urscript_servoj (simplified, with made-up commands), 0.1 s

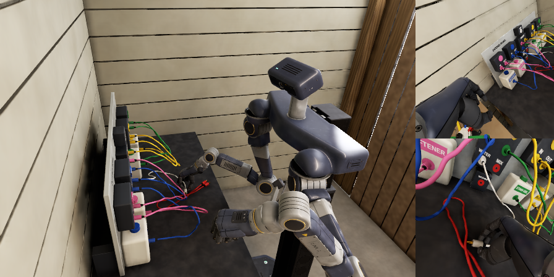R joints 67 -15 -36 116 4 -66 -5, 400 -305 16, 11 12 -99, 89 -46 4, 10, tips 15 33 124, 24 57 125, 6 59 125, -10 40 65, -21 39 58. L joints 82 76 -39 100 103 -95 -5, 406 343 386, 12 -25 -96, -88 43 -22, 12, tips 15 -28 124, 16 -66 125, 6 -44 75, -10 -40 66, -21 -39 59. Torso joints 606. Base. Camera 598 864 1014, -22 -83 -51, -97 24 2
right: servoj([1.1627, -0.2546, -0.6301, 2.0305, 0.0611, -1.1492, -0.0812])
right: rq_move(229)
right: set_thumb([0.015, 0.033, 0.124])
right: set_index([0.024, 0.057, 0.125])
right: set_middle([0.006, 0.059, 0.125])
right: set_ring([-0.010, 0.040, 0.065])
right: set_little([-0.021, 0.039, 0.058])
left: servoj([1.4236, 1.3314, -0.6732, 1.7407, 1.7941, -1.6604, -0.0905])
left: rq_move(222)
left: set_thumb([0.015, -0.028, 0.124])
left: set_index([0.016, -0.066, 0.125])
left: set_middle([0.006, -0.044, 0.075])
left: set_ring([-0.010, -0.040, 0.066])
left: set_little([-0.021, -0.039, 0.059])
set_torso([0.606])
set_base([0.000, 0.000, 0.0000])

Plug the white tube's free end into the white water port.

right: servoj([1.1616, -0.2512, -0.6328, 2.0352, 0.0591, -1.1570, -0.0754])
right: rq_move(255)
right: set_thumb([0.017, 0.053, 0.117])
right: set_index([0.022, 0.047, 0.121])
right: set_middle([0.006, 0.050, 0.121])
right: set_ring([-0.010, 0.040, 0.062])
right: set_little([-0.020, 0.039, 0.056])
left: set_index([0.015, -0.066, 0.125])
set_base([0.000, 0.000, -0.0004])
